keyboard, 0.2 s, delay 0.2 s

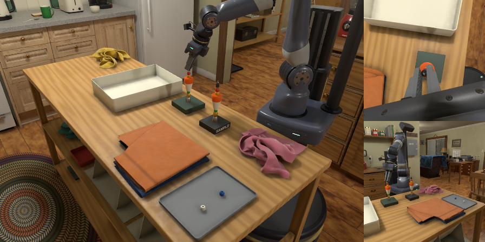R 30 425 1134, -33 93 18, 48 0 88, 12. Base. Camera 621, 0 52 85, 100 0 0

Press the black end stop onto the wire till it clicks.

> d1 r1 x12
